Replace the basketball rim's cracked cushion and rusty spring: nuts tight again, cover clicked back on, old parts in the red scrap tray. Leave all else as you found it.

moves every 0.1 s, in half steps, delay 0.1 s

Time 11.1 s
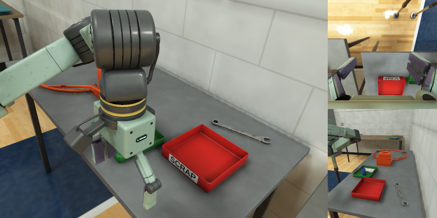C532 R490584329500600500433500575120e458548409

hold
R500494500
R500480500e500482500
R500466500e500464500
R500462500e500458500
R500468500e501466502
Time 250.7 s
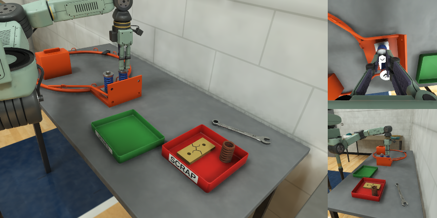C532 R466599494500600500542500409016e386555454

R499500498500606500500
R499500498500608500500
R500500500500610500500e501504502
R500500500500608500500e501486497
R500500500500608500500
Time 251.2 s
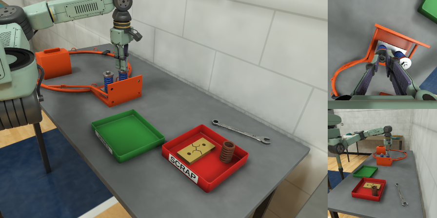C532 R466600494500600500444500417016e386556454

R500500500500606500500
R500500500500606500500e501506502
R500500500500608500500e500484496
R500500500500608500500
R500500500500610500500
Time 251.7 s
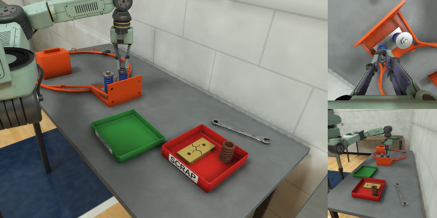C532 R466600494500600500400500505016e386555454

R500500500500600500510
R500500500500560500508
R500500500500520500500
hold
R500500500500492500500
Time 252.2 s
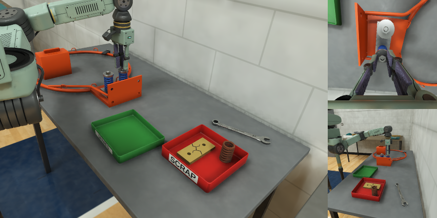C532 R466600494500600500426500568025e387558455

R500500500500452500500
R500500500500408500500
R500500500500388500500
R500500500500386500500
R500500500500384500500e499470492
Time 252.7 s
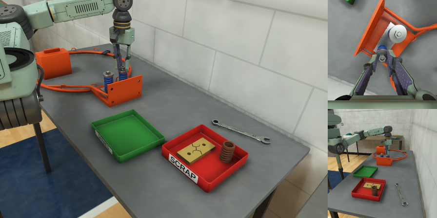C532 R466600494500600500401500517025e386555454

R500500500500384500500
R500500500500386500500
R500500500500386500500
R500500500500386500500
R500500500500386500500
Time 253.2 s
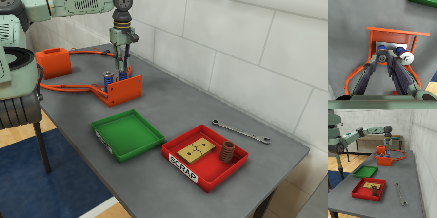C532 R466600494500600500440500420025e386547452

R500498500500384500500e501494497
R500498500500386500500
R500500500500386500500e499498498
R500500500500384500500e499506503
R500500500500386500500
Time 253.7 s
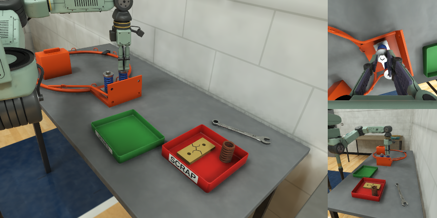C532 R466600494500600500543500410025e387544450

R500500500500384500500e499506503
R499500498500386500500
R500502500500388500500e500502500
R500500500500386500500e501504502
R502500499500386500500
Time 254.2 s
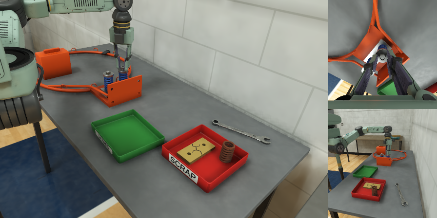C532 R466600494500600500600500497025e386545451

R500500500500386500500e501502502
R500498500500386500500
R500500500500384500500e500500500
R500500500500394500487e499510503
R500500500500436500500
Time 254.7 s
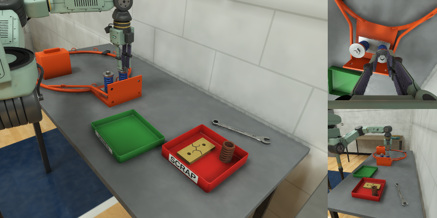C532 R466600494500600500549500587025e386544450

R500500500500476500500
hold
hold
hold
R500500500500510500494
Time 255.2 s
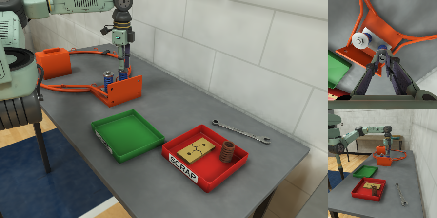C532 R466600494500600500521500598016e386545451

R500500500500550500500
R500500500500592500500
R500500500500608500500
R500500500500614500500
R500500500500614500500
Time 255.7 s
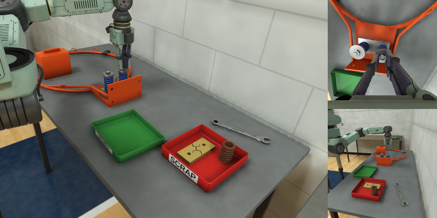C532 R466600494500600500572500570016e386549452

R500500500500614500500e502530510
R500500500500616500500
R500500500500616500500
R500500500500612500500e502492499
R502500499500616500500
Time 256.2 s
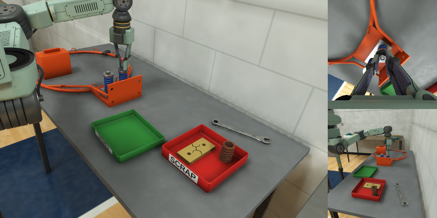C532 R466600494500600500595500470016e386556454

R502500499500616500500
R502500499500616500500e501506502
R502500499500616500500e501488497
R502500499500616500500
R502500499500616500500
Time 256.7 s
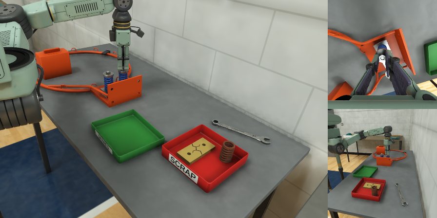C532 R466600494500600500517500401016e386555454

R501500497500616500500e499494498
R501500497500616500500
R501500497498616501500
R501500497498614501500e502512504
R501500497498614501500e498484494
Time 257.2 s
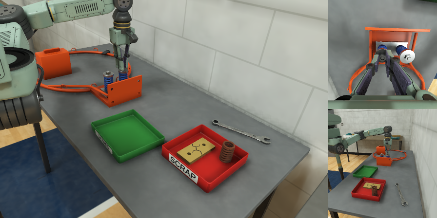C532 R466600494500600501420500440016e386556454

R499500498498616501500
R499500498498614501500
R499500498500616500500
R499500498500608500500
R499500498500566500500
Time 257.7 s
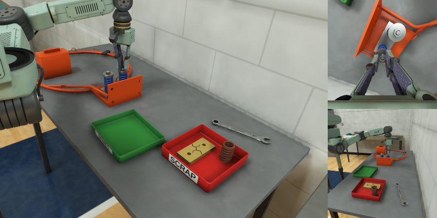C532 R466600494500600500410500543016e386557455

R499500498498522501500
hold
hold
R499500498500500500510
R499500498500500500509
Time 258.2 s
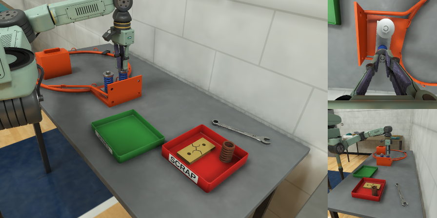C532 R466600494500600500427500568016e387559455

hold
hold
hold
hold
R500500500500490500500
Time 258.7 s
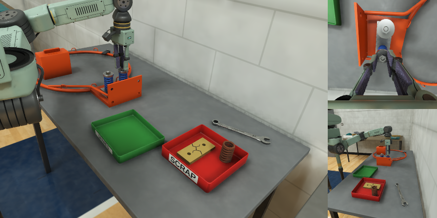C532 R466600494500600500427500568025e386559455

R500500500500450500500
R500500500500408500500
R500500500500390500500
R498500501500388500500
R498500501500384500500
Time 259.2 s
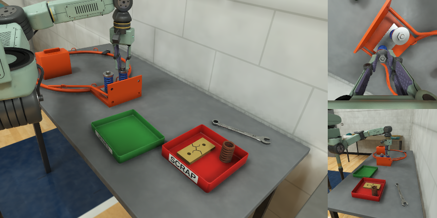C532 R466600494500600500400500505025e386556454

R500500500500386500500
R500500500500386500500
R500500500500388500500e500470491
R500500500500386500500
R500498500500384500500
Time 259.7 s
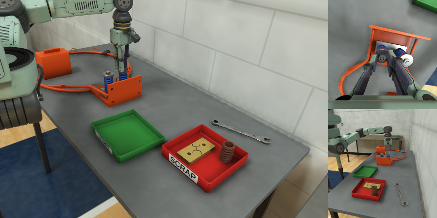C532 R466600494500600500448500414025e386549452

R500500500500384500500
R500500500500386500500e498494496
R500500500502384499500
R501500502502388499500e499496498
R500498500500384500500e499508503
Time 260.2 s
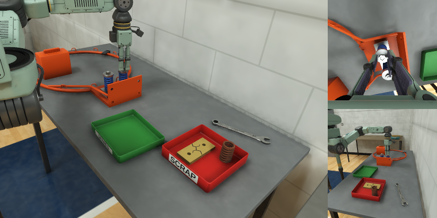C532 R466600494500600500553500415025e387544451

R502500499499386498500
R502500499500386500500e500502500
R499500498500384500500e501502502
R500500500500386500500e501492497
R500500500500386500500e500500500
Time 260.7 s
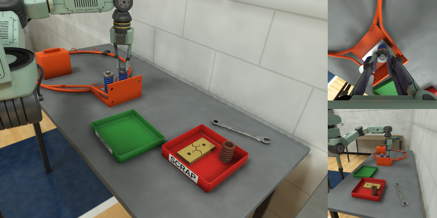C532 R466600494500600500600500507025e386545451

R500500500500384500500e500500500
R500500500500388500500e499508503
R500500500500388500500e501504502
R500500500500394500487
R500500500500434500500
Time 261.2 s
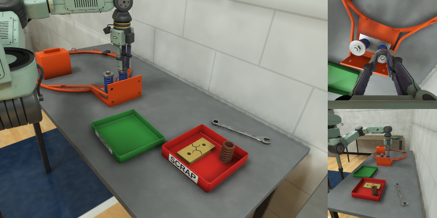C532 R466600494500600500541500591025e386545451

hold
hold
hold
R500500500500500500493
R500500500500508500500
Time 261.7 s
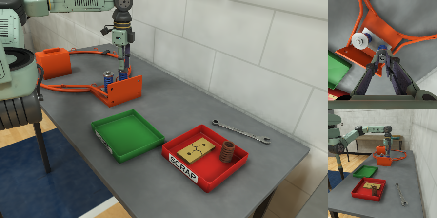C532 R466600494500600500522500598016e387543450

R500500500500548500504
R500500500500592500500
R500500500500610500500
R500500500500614500500
R500500500500612500500
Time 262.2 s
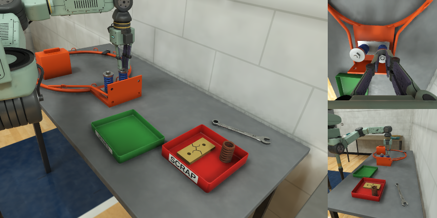C532 R466600494500600500579500562016e386547451

R500502500500616500500e500532511
R500502500500616500500
R500502500500614500500
R500502500500616500500
R502500499500616500500e503504503
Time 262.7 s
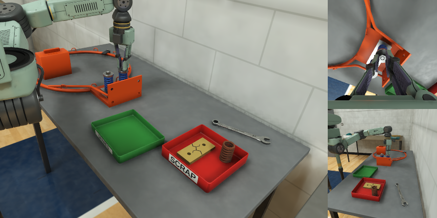C532 R466600494500600500591500459016e386554454

R502500499500614500500e502494499
R502502499500614500500
R502502499500616500500
R502500499500616500500e502492499
R502500499500614500500
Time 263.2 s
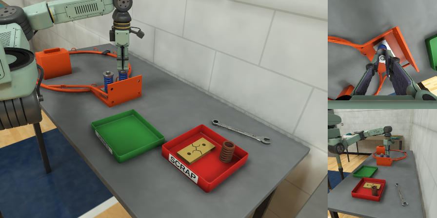C532 R466600494500600500506500400016e386557454

R502502499500616500500
R501500497498616501500e500500500
R501500497498612501500e500484496
R501502497500616500500
R501502497498616501500
